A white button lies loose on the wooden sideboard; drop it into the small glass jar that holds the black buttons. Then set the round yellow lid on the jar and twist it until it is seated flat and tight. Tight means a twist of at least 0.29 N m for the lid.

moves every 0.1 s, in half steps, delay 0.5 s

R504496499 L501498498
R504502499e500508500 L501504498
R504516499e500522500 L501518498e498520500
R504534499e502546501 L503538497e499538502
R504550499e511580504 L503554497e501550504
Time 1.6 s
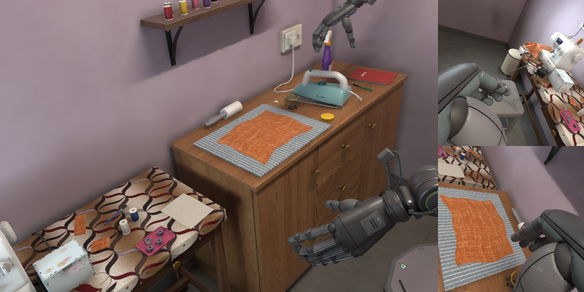C531 R599625614500600500400500502114t518487647i525624648m505625649r485625645l467623622e690534657 L536653403447557563571489570114t518513647i525376648m505376649r485375645l467377622e665647375

R503560497e516606506 L501562498e501554506
R503560497e514598505 L502560500e501556504
R503550497e498554500 L502550500e498554500
R504530499e484500494 L502532500e495544497
Re484482494
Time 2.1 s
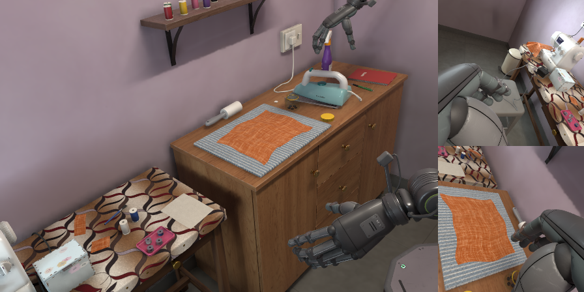C531 R599628614500600500400500502114t518487647i525624648m505625649r485625645l467623622e690537657 L536655403447557563571489570114t518513647i525376648m505376649r485375645l467377622e665650375

R503500497 L501504496
hold
hold
hold
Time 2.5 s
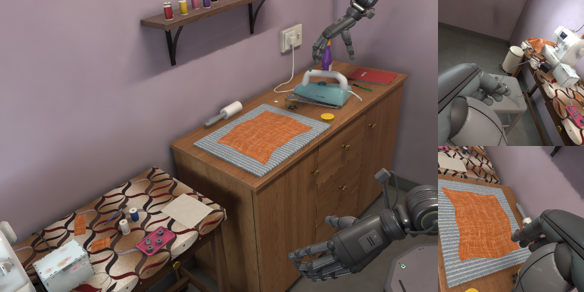C531 R599638614500600499400500502114t518487647i525624648m505625649r485625645l467623622e692552658 L536665403447557563571489570114t518513647i525376648m505376649r485375645l467377622e665659375

hold
hold
Ri499500500m500490500r500497500
Ri496500500m500464493r500471500l501488505
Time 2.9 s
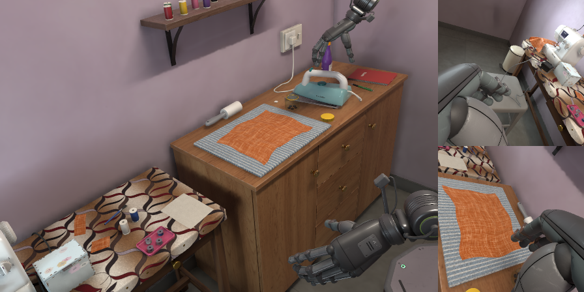C531 R599640613500600500400500502114t518487647i525624648m505625649r485625645l467623622e690549657 L536667403447557563571489570114t518513647i525376648m505376649r485375645l467377622e665662375

Ri494500500m501438468r501436480l505453505
Ri494500499m502442450r503432450l508428480
Rm504467450r503457437l507440449
Rr502486457l504472450
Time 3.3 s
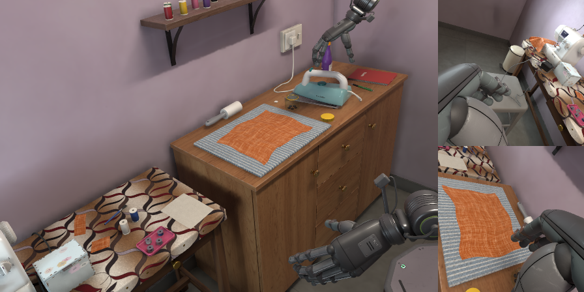C531 R599640614500600500400500502114t518487647i525624648m505624649r485625645l467623622e690549657 L536668403447557563571489570114t518513647i525376648m505376649r485375645l467377622e665662375

Ri500504499l501496472
Rm500499497r500500495l501500492
R500498502500502500500t500502501i500499500l500501494
R493506514500508502500t500505501i500493501
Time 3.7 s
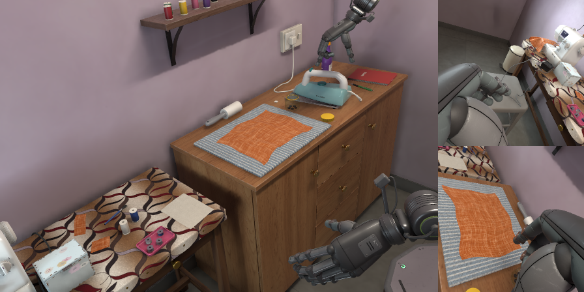C531 R599640614500600500400500502084t518487647i519621649m507557609r487553610l473559616e690549657 L536668403447557563571489570114t518513647i525376648m505376649r485375645l467377622e665662375

R482516529500518502500t500508501i500490500m500500499
R471528544500528500500t500511501i500493499
R462536554500534500500t500510500
R456542558500538500500i500495499
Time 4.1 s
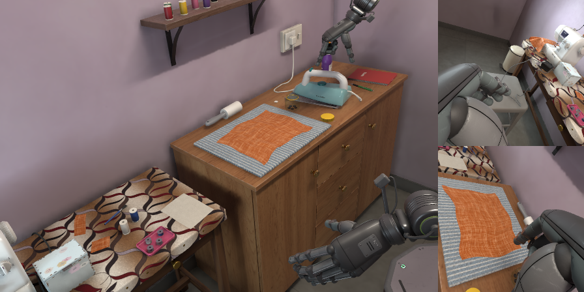C531 R599640614500600500400500502082t518487647i518622648m508552589r488548579l475545575e690550657 L536668403447557563571489570114t518513647i525376648m505376649r485375645l467377622e665662375

R451546561502540500500t500503499i500493500
R449546563502542500500t500505500i500491496
R448546566502544500500t500509500i500490490
R450546565502544501500t500509498i500490485
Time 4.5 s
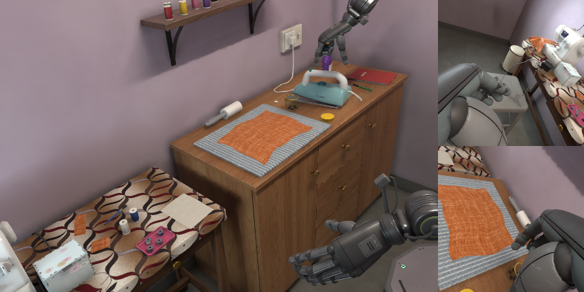C531 R595643619500600500401500513064t518498650i518609650m508552588r488548579l474546571e694564659 L536668403447557563571489570114t518513647i525376648m505376649r485375645l467377622e665662375

R450546567502544501500t500510491i501491484
R450546567502544501500t500510485i501491490
R448546568502544501500t501510482i502491496
R448548568502544501500t501509488i501497500
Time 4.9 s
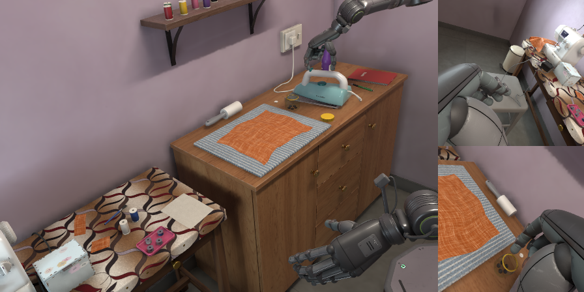C531 R587651629500600499406501535053t518504648i518599647m508552588r488548579l474546571e692592656 L536668403447557563571489570114t518513647i525376648m505376649r485375645l467377622e665662375

R448548568502544500500t501509494i500496500
R448546568502544500500t500503501i500499500
R449544570504544501500t500502502i501494498m500500498r500500498l501500498
R449544570504544501500t499496500i500499500m500501500r501500500l501500500
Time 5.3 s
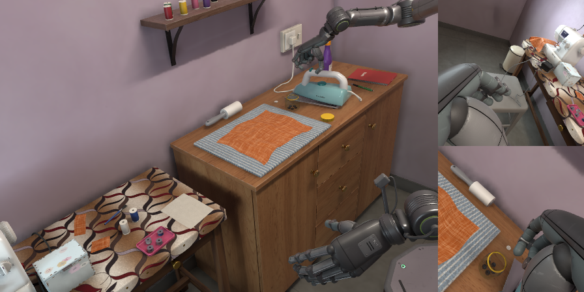C531 R578659641500600499418501557032t519519637i519586630m508552588r488548579l474546571e685611649 L536668403447557563571489570114t518513647i525376648m505376649r485375645l467377622e665662375

R449544570504544501500t500500498m500500501r500500501
R449544570504544501500t501503498r500500501l500500501
R449546570504544501500t501505499
R450546567504544501500t500503499i500498499
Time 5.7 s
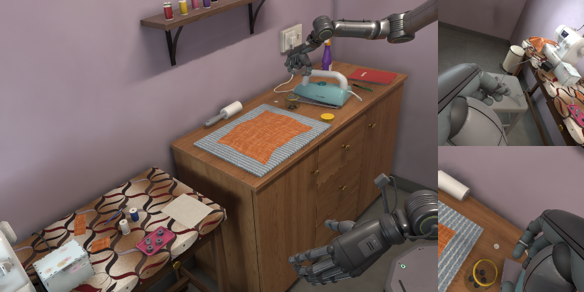C531 R568668652501600498435502576022t520527629i520582630m508552588r488548579l474546571e673623642 L536668403447557563571489570114t518513647i525376648m505376649r485375645l467377622e665662375

R454548564504542501500t500507498i501491497m500500497r500500498l500501498
R460550557504536501500t500501500i500500501m500501500r499500500l501500500
R468554547504530501500t500500501i499503501r500500501
R479556534504520501500i499505501m500500502r500500501l500500501
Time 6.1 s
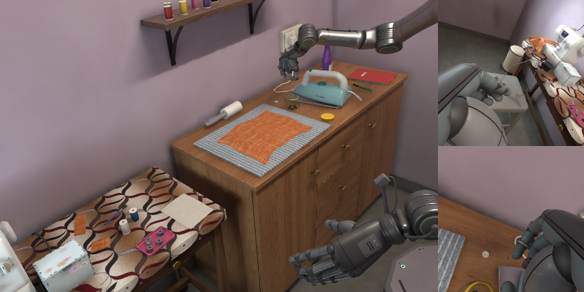C531 R559676663501600499455502589020t520528628i520581630m508552589r488548579l475546571e660630634 L536668403447557563571489570114t518513647i525376648m505376649r485375645l467377622e665662375

R489556521504512501500
R497548513
R501538506502504501500
R502524501
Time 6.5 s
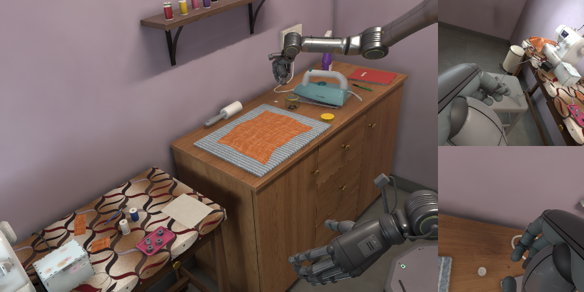C531 R551685673501600498477502597014t520532627i521577629m508552587r488548578l475547571e643630626 L536668403447557563571489570114t518513647i525376648m505376649r485375645l467377622e665662375

hold
hold
hold
hold
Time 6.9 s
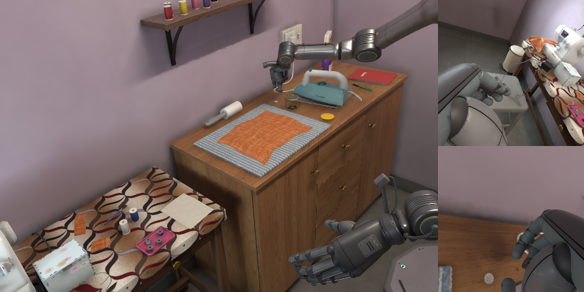C531 R548694677501600499484501599017t520531628i520581629m508552589r488548579l474547571e634630621 L536668403447557563571489570114t518513647i525376648m505376649r485375645l467377622e665662375

hold
hold
R504492499
hold
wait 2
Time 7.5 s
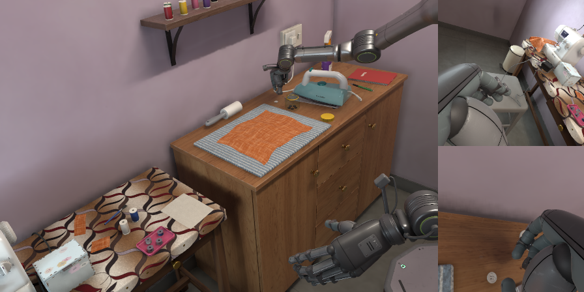C531 R548697677500600500484500599017t520531628i520581629m508552589r488548579l474547571e633631619 L536668403447557563571489570114t518513647i525376648m505376649r485375645l467377622e665662375

hold
R501524498
R499548496
R499564494
R499562494
R501552496
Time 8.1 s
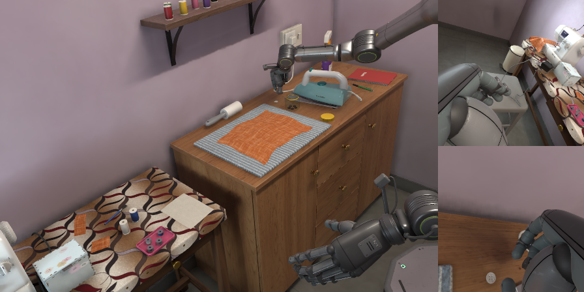C531 R549696677500600500484500599017t520531628i520581629m508552589r488548579l474547571e634631620 L536668403447557563571489570114t518513647i525376648m505376649r485375645l467377622e665662375

R501538498
R501522498
hold
hold
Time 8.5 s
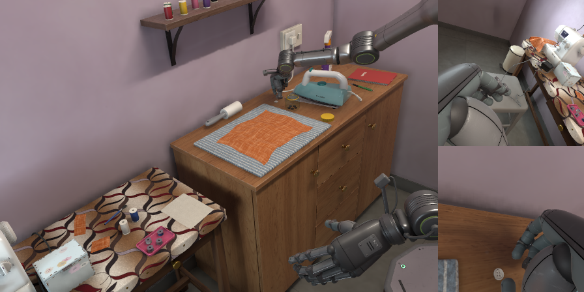C531 R548704677501600499484501599017t520531628i520581629m508552589r488548579l474547571e631631617 L536668403447557563571489570114t518513647i525376648m505376649r485375645l467377622e665662375

Rt501500500i500500501
hold
hold
Rt501503500i500498501
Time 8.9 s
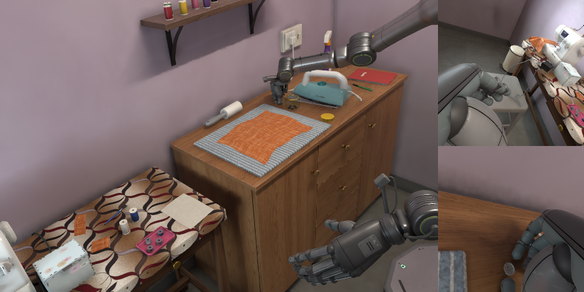C531 R548710677500600500484500599017t520531628i520580629m508552589r488548579l474547571e627631614 L536668403447557563571489570114t518513647i525376648m505376649r485375645l467377622e665662375

Rt500505500i500496501
hold
Ri500496501
Ri500496501
Rt500501500i500496501
Rt500502500i500496501
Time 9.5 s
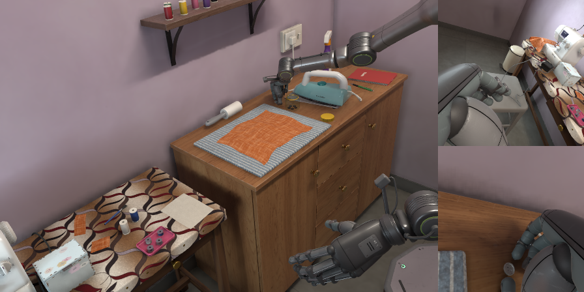C531 R548710677500600500484500599015t521532628i520579629m508552589r488548579l474547571e627631614 L536668403447557563571489570114t518513647i525376648m505376649r485375645l467377622e665662375

Rt500503500i500496501
Ri500496501
Rt500503500i500496501
Rt500503500i500496501
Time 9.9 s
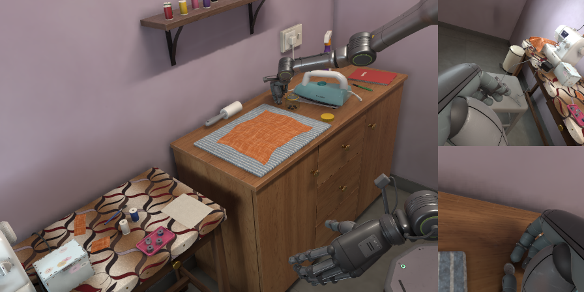C531 R548710677500600500484500599009t520536628i521574629m508552589r488548579l474547571e627631614 L536668403447557563571489570114t518513647i525376648m505376649r485375645l467377622e665662375

Rt500499500i500501500
Rt500501499i500499499m500500498r500500499l501500499
R503504495500500500500t501502498i501497498m500500496r500500496l501500497
hold
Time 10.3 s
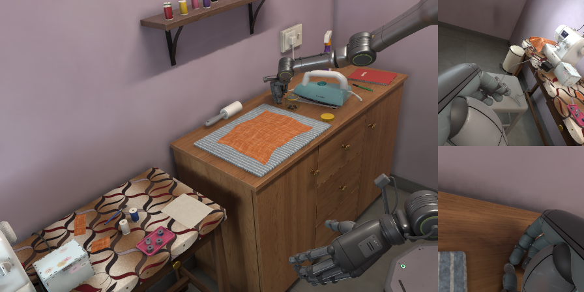C531 R548710677500600500484500599004t520539628i522570629m508552589r488548579l474547571e627631614 L536668403447557563571489570114t518513647i525376648m505376649r485375645l467377622e665662375

Rt501503500m500500496r500500496l501500497
R503502497i500497500m500500496r500500497l501501497
Rm500500496r500500497
Rm500500496r500500497l500500497
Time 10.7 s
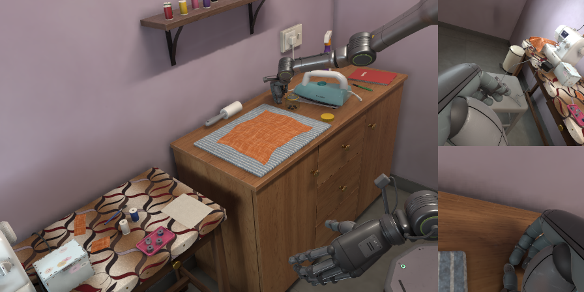C531 R548711677500600500484500599003t520539627i522569628m508552588r488548578l475547571e627631614 L536668403447557563571489570114t518513647i525376648m505376649r485375645l467377622e665662375

Rm500500496r500501497l500500497
R503502497
R505494497t501503499m500501498r500501498l500501498
R505482497
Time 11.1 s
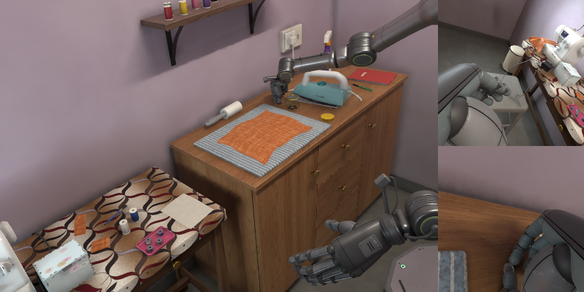C531 R548710677500600500484500599003t520540627i522569629m508552582r488548573l475547566e627631614 L536668403447557563571489570114t518513647i525376648m505376649r485375645l467377622e665662375

R503464497m500501499r499502499l500501499
R504446499t500503499i501497499r499502499
R503432497t500502499m500500501r499501500l500500501
R505422495500502502500m500499502r500500502
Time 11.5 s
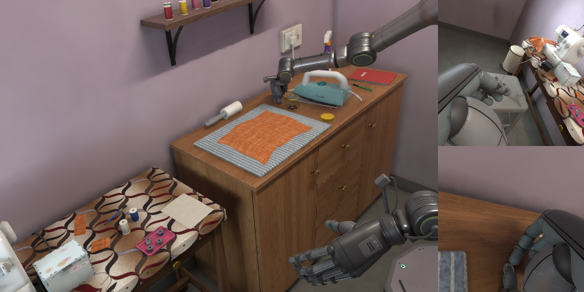C531 R548710677500600500484500599003t520540628i522569629m508552578r489548570l475548563e627631614 L536668403447557563571489570114t518513647i525376648m505376649r485375645l467377622e665662375

R511416487500508510500m500499503l501499502
R520412479502514518500t500503499
R529418466503520528500
R539426456503526538500t500504499m500501499
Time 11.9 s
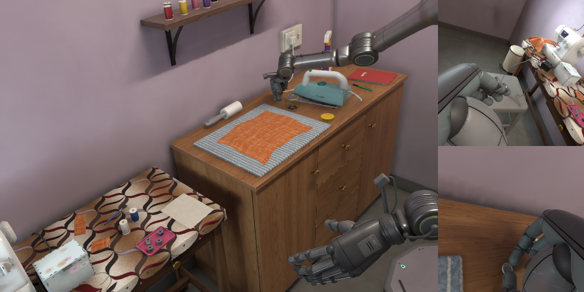C531 R548705677500600500485500599003t521540628i522569630m508553577r488550569l474549562e630632616 L536668403447557563571489570114t518513647i525376648m505376649r485375645l467377622e665662375

R547438446504532544500i500496498r500500499l500501499
R555456438504538552500m500501498r500500498
R558476431505542556500m500500498l500501498
R559506428504544561500r500501498
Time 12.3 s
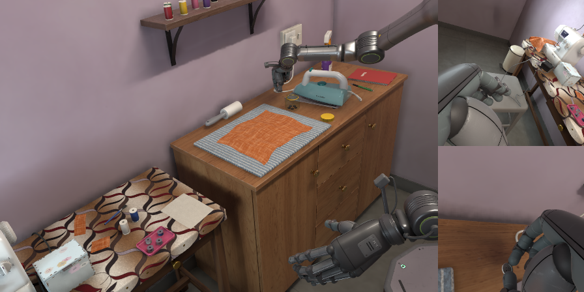C531 R549692675494600502490498599003t521539628i522568630m508552580r488550571l475548564e638632621 L536668403447557563571489570114t518513647i525376648m505376649r485375645l467377622e665662375

R555530429506544558500
R542548445504534544500
R529552464503522530500
R514538482
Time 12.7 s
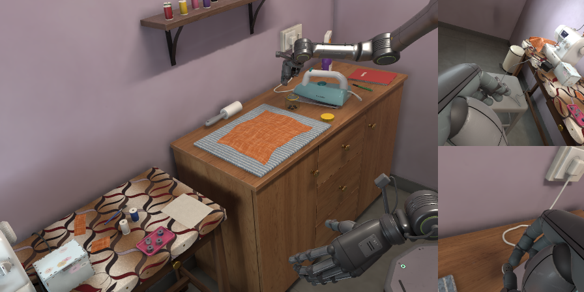C531 R556682667469595508510495599003t520540628i522568630m508553578r488550570l474549563e654637625 L536667403447557563571489570114t518513647i525376648m505376649r485375645l467377622e665662375

Ri500497499
Rt500503499m500500502r500499502l501499502
Rm500500503
Rr500499503l501499502
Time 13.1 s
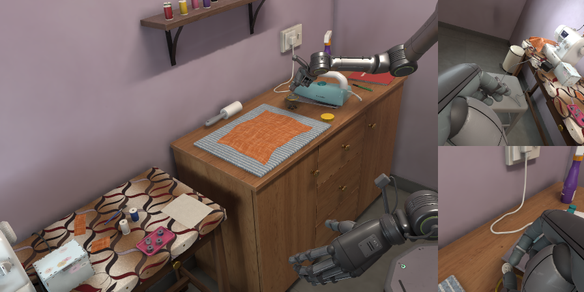C531 R563686657445581520533499594003t520540628i522568630m508553577r488551568l474549562e669649618 L536667403447557563571489570114t518513647i525376648m505376649r485375645l467377622e665662375

hold
Rt500501499i500499499r499500500
Rt501500500i500499500m500500499r500500499l500500499
Rt500499500i500501500
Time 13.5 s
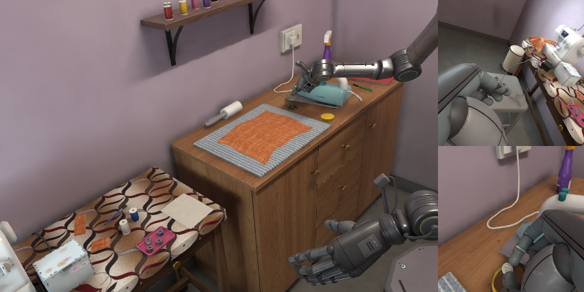C531 R564690656442579522536500593003t520540628i522568630m508553578r488550569l474548563e671652614 L536668403447557563571489570114t518513647i525376648m505376649r485375645l467377622e665662375

hold
Rt500498500i500502500
Rt500496500i499506500m500499504r500500502l500500502
Rt500493501i499509500m500499506l500499504
Rt499491501i498511500m500500507r500500502l500499504
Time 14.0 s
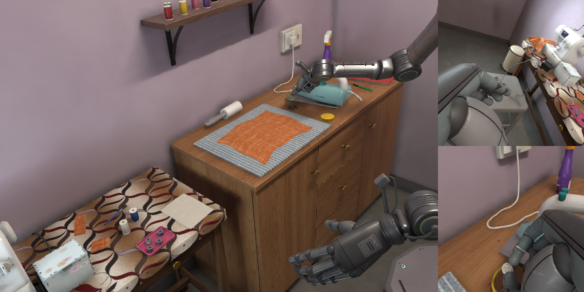C531 R564690656443579522536500593003t520540628i522568630m508553580r488549571l475548564e671652614 L536668403447557563571489570114t518513647i525376648m505376649r485375645l467377622e665662375

Rm499500505r500500502l501499505
Rt500497499r500500502l501499503
Rm500500502r500500502l501500502
Rr500500502l500500501
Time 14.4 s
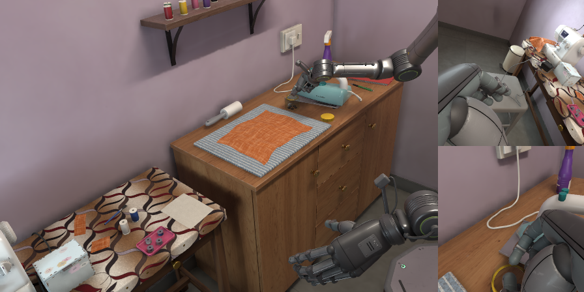C531 R564690656443579522536500593006t520538628i521571630m508552580r488549571l474548564e671652614 L536668403447557563571489570114t518513647i525376648m505376649r485375645l467377622e665662375

Rr499500502
Rr499500502l500500501
Rr500500502
Rr500499502
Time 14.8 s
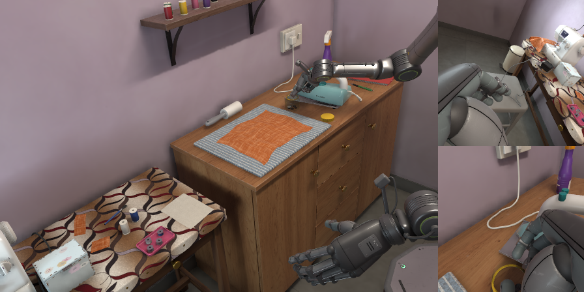C531 R564690656443579522536500593020t520529629i520582630m507552587r489549574l475546570e671652614 L536668403447557563571489570114t518513647i525376648m505376649r485375645l467377622e665662375

hold
Rr500499501
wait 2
R507488494501494498500
R513470485502484491500
R525456474506468484500
R538454460509452477500
R548462452510440473500
R551470447511434469500
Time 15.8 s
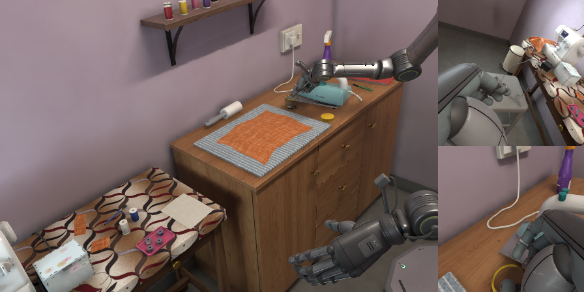C531 R564690656443579522536500593020t520529628i520582630m508552588r488548578l474546571e671652614 L536668403447557563571489570114t518513647i525376648m505376649r485375645l467377622e665662375

R551480445511432469500
R548488443511432469500
R548496443511432469500
R548504443511432467500
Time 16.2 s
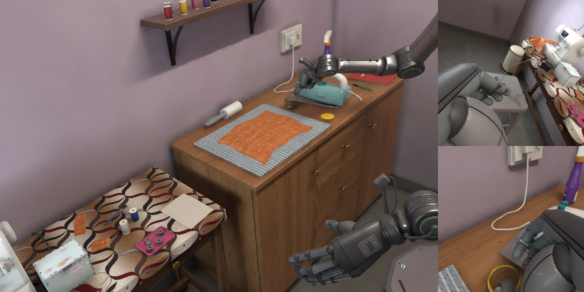C531 R567684652446582516521495598020t520529628i520582630m508552588r488548578l474546571e677650618 L536668403447557563571489570114t518513647i525376648m505376649r485375645l467377622e665662375

R550514441511432467500
R550522441511432467500
R550530441511432469500
R548534441511432469500
